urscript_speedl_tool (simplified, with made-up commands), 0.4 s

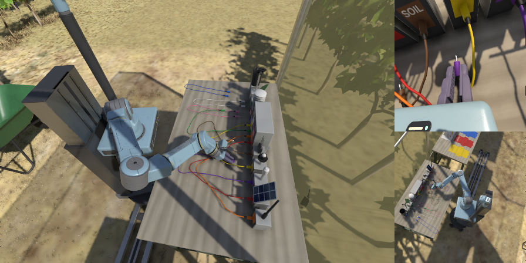R 121 787 444, 74 63 -22, -28 -1 -96, 10. Camera 812, -5 77 63, 100 6 0

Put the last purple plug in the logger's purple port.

speedl(in_tool([0.116, -0.123, -0.071, 0.08, 0.00, -0.06]), a=5)
rq_move(255)
